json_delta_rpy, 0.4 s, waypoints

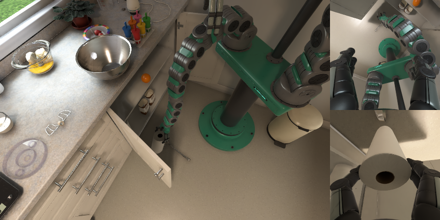R 674 -71 122, 48 12 -87, -23 97 0, 89, tips 0 -55 146, 12 51 147, -12 51 147. L 434 -49 1047, 0 0 -100, -40 -92 0, 126, tips 0 75 145, 12 -74 147, -12 -74 147. Camera 804 401 1395, -19 -46 -87, -90 43 -4

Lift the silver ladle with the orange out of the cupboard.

{"right": {"position": {"x": -56.0, "y": -12.9, "z": -21.6}, "rotation": {"roll": -1.2, "pitch": 4.9, "yaw": -0.1}, "grip": 0.59, "thumb": {"thumb_x": 0.0, "thumb_y": 16.1, "thumb_z": 0.3}, "index": {"index_x": 0.0, "index_y": -13.4, "index_z": 0.7}, "middle": {"middle_x": 0.0, "middle_y": -10.7, "middle_z": 0.3}}, "left": {"position": {"x": 0.0, "y": -0.1, "z": 0.0}}}
